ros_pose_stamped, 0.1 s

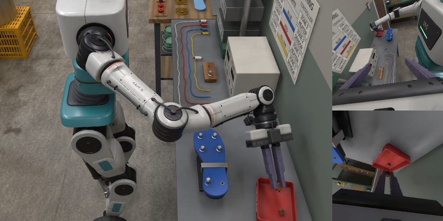R 560 -546 84, 12 -73 -67, 98 19 -4, 14. L 318 175 362, 18 -73 -66, -98 -14 -12, 128. Base. Camera 185 -1132 956, 6 73 -69, 100 -8 0
right_pose: {position: {x: 0.5602, y: -0.5463, z: 0.0836}, orientation: {x: 0.577, y: 0.709, z: -0.271, w: 0.302}}
right_gripper: {position: 0.0140}
left_pose: {position: {x: 0.3178, y: 0.1748, z: 0.3616}, orientation: {x: 0.671, y: -0.615, z: 0.345, w: 0.230}}
left_gripper: {position: 0.1280}
base: {forward: 0.0000, left: 0.0000, turn_left: 0.000}

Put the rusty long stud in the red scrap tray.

right_pose: {position: {x: 0.5730, y: -0.5481, z: 0.0742}, orientation: {x: 0.575, y: 0.686, z: -0.289, w: 0.339}}
right_gripper: {position: 0.0001}
